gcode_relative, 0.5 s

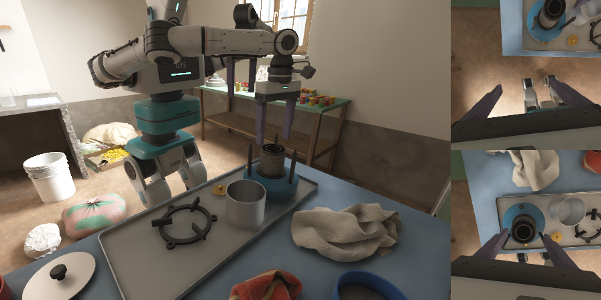R 572 -14 183, 1 -1 -100, -36 -93 0, 94. L 350 127 278, 0 0 -100, 0 -100 0, 128. Camera 834 -571 422, -57 70 -43, 78 63 0

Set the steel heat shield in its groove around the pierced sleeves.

T1 G91 G1 X8.9 Y-90.2 Z-8.3 A0.1 B0.2 C-9.9 S127.6
